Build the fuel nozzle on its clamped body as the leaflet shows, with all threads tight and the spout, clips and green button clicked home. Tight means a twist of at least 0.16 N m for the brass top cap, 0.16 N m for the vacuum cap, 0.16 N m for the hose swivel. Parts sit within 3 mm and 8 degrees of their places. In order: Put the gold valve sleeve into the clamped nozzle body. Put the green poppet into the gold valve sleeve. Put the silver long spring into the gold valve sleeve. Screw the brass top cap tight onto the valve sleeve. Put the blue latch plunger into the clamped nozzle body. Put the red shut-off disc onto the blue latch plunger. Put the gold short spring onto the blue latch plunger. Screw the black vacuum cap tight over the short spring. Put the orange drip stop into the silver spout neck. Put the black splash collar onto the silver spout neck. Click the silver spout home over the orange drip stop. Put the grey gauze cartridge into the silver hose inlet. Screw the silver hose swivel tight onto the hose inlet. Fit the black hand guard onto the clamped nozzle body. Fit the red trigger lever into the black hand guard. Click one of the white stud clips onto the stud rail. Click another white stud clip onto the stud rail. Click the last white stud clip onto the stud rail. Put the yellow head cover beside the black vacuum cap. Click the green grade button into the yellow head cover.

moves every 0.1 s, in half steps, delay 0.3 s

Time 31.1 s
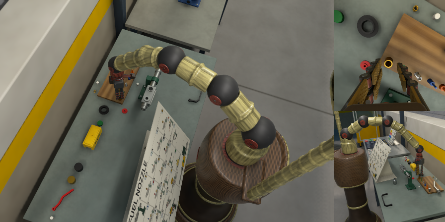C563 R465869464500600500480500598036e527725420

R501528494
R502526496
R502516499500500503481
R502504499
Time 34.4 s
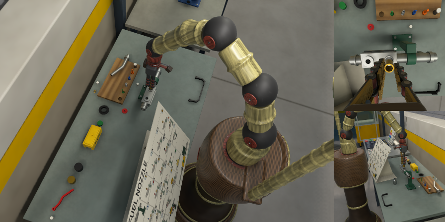C563 R510826457499600500530501595020e559675410

hold
R503502498505500509500
R505508496508500517500
R509510495508500517500
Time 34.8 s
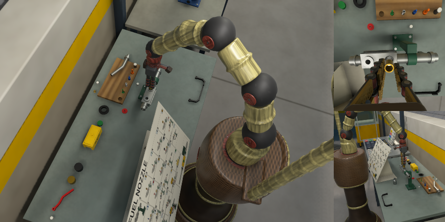C563 R510826457499600500530501595020e559676410

R508508497504500512500
R503508498
R500508497
R502504496
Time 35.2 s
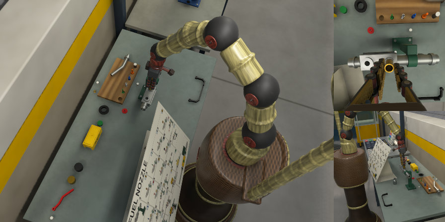C563 R510828457491600503530499595020e561674410

R506500495
R505500496498500494500
R499500498496500488500
R494500499495500484500
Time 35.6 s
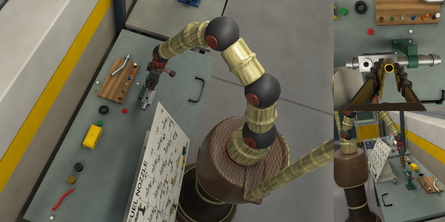C563 R510830457489599504530500595020e561675410

R493500501496500485500
R496498501
R499496498
Re487500513
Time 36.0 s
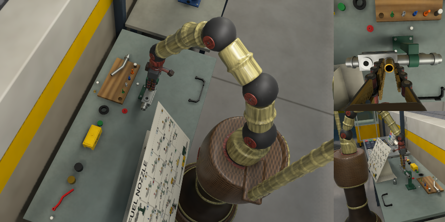C563 R510831457497600501530500595020e557678412

hold
hold
hold
R500508497
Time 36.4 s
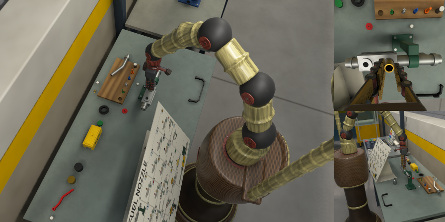C563 R510831457499600500530500595020e556678412

R503520498500500500500
R503526498
R500528497500500500510
R497524500500500500509
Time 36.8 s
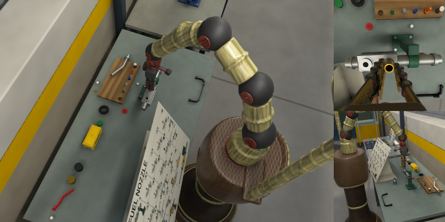C563 R509832457499600500530500595020e556678413

R497512500
hold
hold
hold
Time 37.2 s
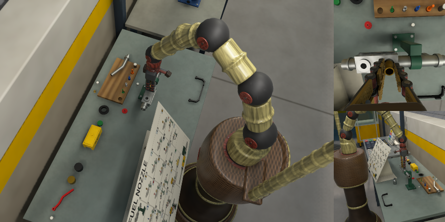C563 R510836457500600500530500595021e554681414

hold
hold
hold
hold
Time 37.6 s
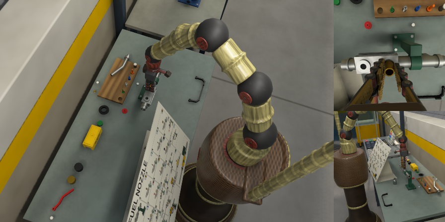C563 R509837457500600500530500595026e554682415

R500488497
R493480498501500502490
R465476504501498502500
R436486509500494500500
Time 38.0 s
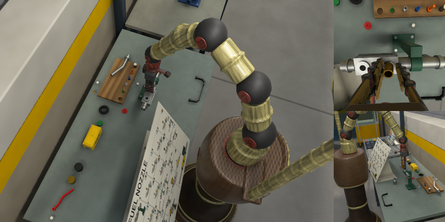C563 R509837457500600500530500595030e554682414

R404510524500490500500
R389538533500488500500
R389566543500486500500
R401580549501486502500
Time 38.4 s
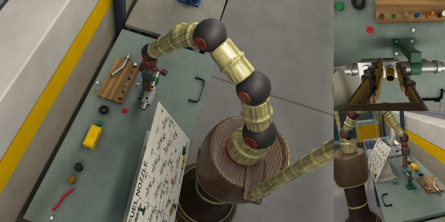C563 R501834459500600500528500596028e549685414

R415588553502488503500
R428588551502492503500
R447580539502494503500
R465568527
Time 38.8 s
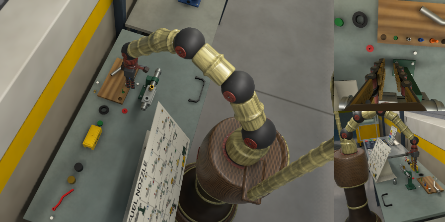C563 R478848468501600499519500598020e535707421

R483544514502498503500
R495524504
R500508500
hold
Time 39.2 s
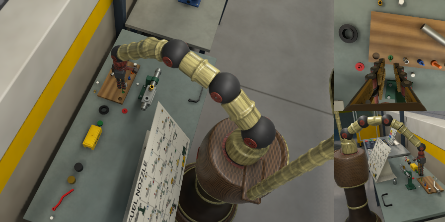C563 R468864475501600500515500599020e530726425

hold
hold
R502504496
R502512496
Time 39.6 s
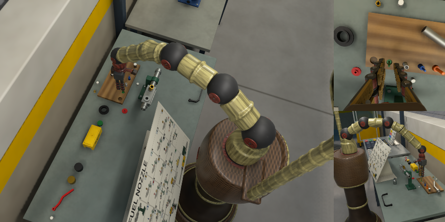C563 R467866475500600500515500599020e530727425

R504524495
R502530496
R502526496
R502516499500500503480
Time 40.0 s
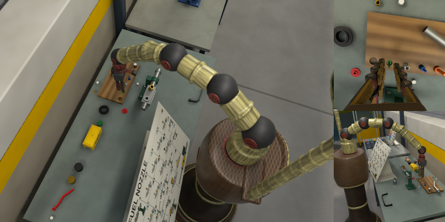C563 R467869475500600500515500599020e529729426

hold
R503498498500500500500
hold
hold
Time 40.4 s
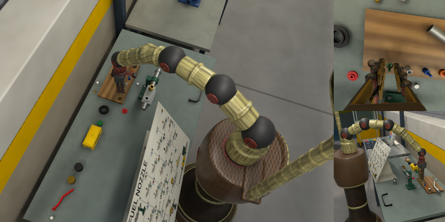C563 R467874475499600500515500599020e529733426

hold
hold
hold
hold
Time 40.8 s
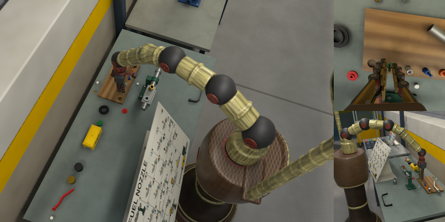C563 R468874475500600500515500599006e529733426

hold
hold
hold
R503494498
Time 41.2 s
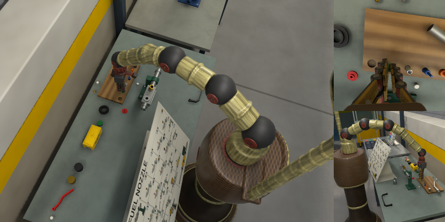C563 R468874475500600500515500599005e529733426

R503486498
R503474498
R503454498
R509436493
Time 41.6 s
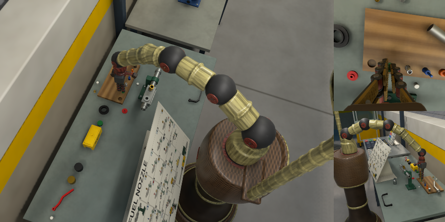C563 R468874475500600500515500599004e529733426

R523416487500502500500
R540404479500504500500
R555392473500506500500
R567390466499508498500
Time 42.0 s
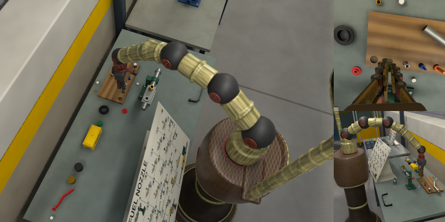C563 R469863474499600500515500599004e531721425

R575392462499508498500
R582398459498508497500
R586404458498508497500
R589408458498510497500
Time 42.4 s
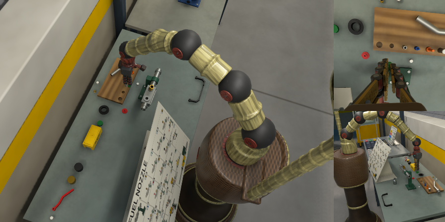C563 R482842469498600501520499598004e541698419

R589420458498510497500
R582436462499510498500
R561466471499508498500
R539494482499506498500
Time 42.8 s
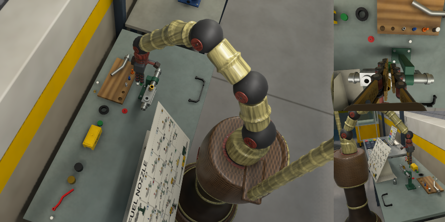C563 R499824461499600501526500597004e554678411

R518512491
R505514496
hold
hold
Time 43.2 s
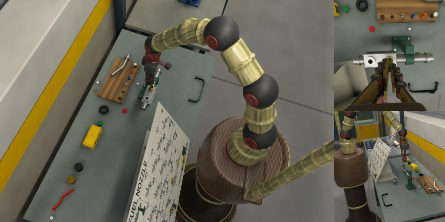C563 R508821457499600500530500595004e559673409

R504504495500500500500
hold
hold
R500514497
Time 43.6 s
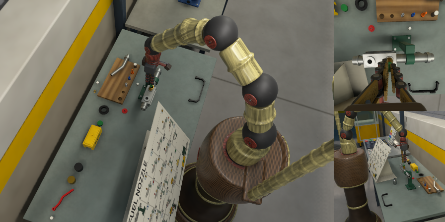C563 R508821457500600500530500595004e559673409

R500522497
R500530497
R501536494
R501542494
R501544494
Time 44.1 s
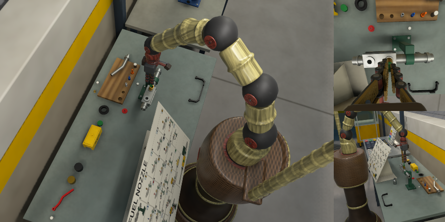C563 R508821458500600500530500595004e558674410

hold
R504532495
hold
hold
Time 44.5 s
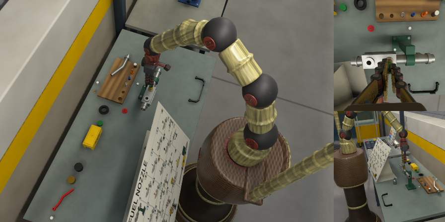C563 R508824458500600500530500595005e557676411

R504516495
R504508495
R504498495
R504488495
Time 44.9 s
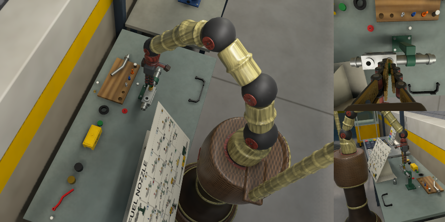C563 R508824458500600500530500595004e557676411

hold
R506488495
hold
hold
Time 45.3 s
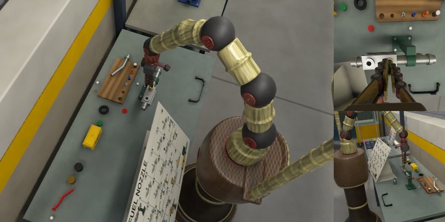C563 R507824458500600500530500595004e558674410

hold
Re489498506
R499502498500500497500
R499510498499500493500
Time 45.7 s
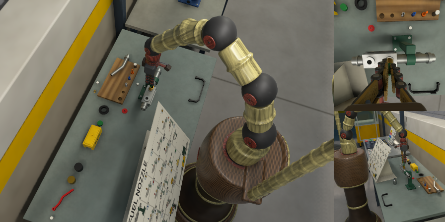C563 R508823457500600500530500595004e559674410

R499516498497500490500
R499518498497500490500
R499524498498500491500
R500530497
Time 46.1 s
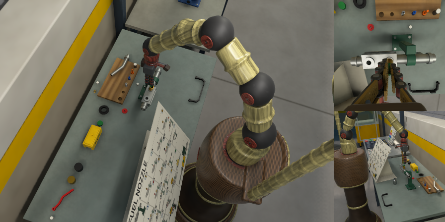C563 R508824458504600499530500595004e556676411

R500536497
R503542498
R503542498
hold
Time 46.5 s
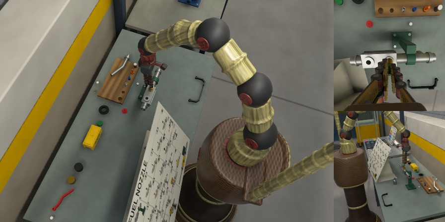C563 R507825458508600498530499595005e553679412

hold
R506526495
hold
R506524495
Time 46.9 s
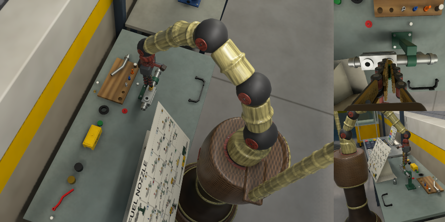C563 R507827458509600498530499595004e552680413

R506516495
R506508495
R505498496
R505488496
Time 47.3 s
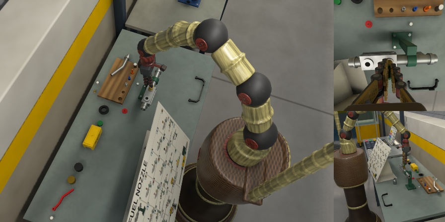C563 R507827458508600499530499595004e552680412

hold
R506488495
hold
hold
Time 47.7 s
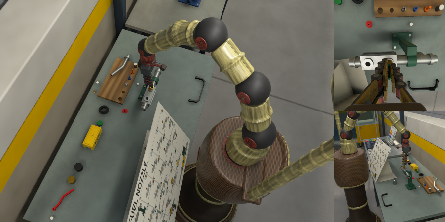C563 R507826458508600498530499595004e554678412

hold
hold
R499506498496500495500
R499514498494502489500
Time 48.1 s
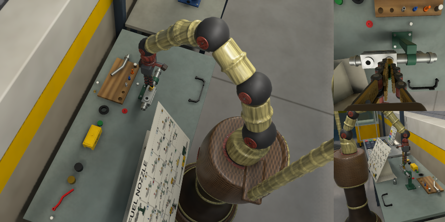C563 R507826458508600498530499595004e554678412

R499522498493502485500
R496520498495500486500
R499528496
R500534497
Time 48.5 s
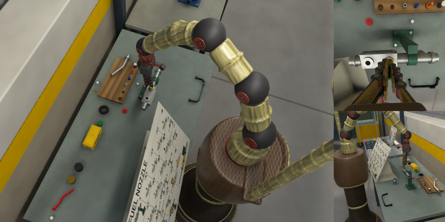C563 R507827458514599495531501595004e551682414

R505540496
R503540498501500502500
R500536497
hold
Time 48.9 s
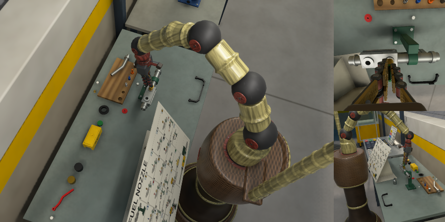C563 R507828458519598493530501595005e548685415

hold
hold
hold
R503526500
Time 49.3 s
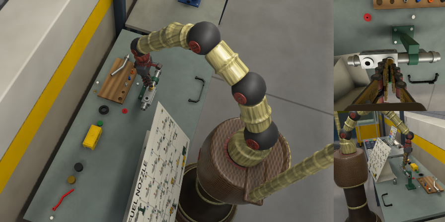C563 R506829457520598494531499595004e547686415

R503516500
R503508500
R504498499
R506498498
hold
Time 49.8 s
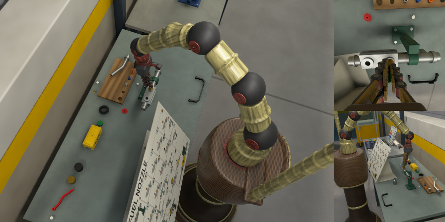C563 R506829458519598494531500595004e548685415

hold
hold
hold
hold
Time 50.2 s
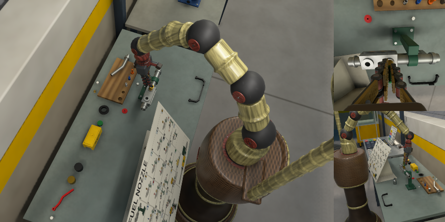C563 R506828458518598494530500595004e549684414

hold
hold
R500504497497500492500
R500510497492500483500
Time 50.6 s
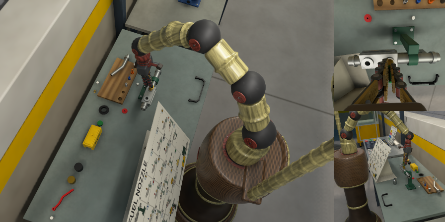C563 R506829458518598494530500595004e549684414

R499518496490500477500
R499524496490500480500
R501530494494500489500
R504534495
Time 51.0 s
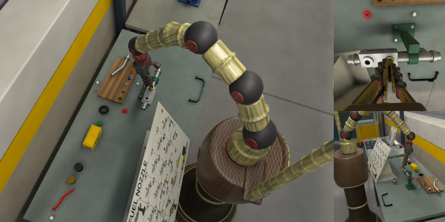C563 R506829458527596490531501595004e544689416

R504540495
R504546495
hold
hold
